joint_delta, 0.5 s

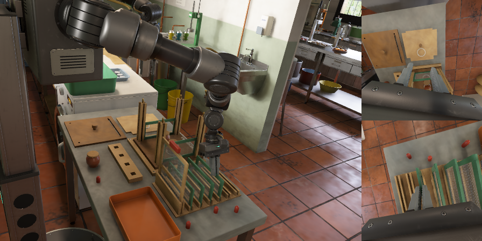R joints 74 25 -120 73 -68 -15 59, 513 -351 102, -3 -34 -94, -100 9 0, 5. L joints 99 32 -115 99 -69 4 41, 530 253 306, 0 0 -100, 90 -43 0, 45. Torso joints 928. Base. Camera -183 -975 762, 56 70 -45, 81 -57 12

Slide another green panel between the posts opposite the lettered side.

R528518513552466497526495 L500501500502500499501500 B500500500
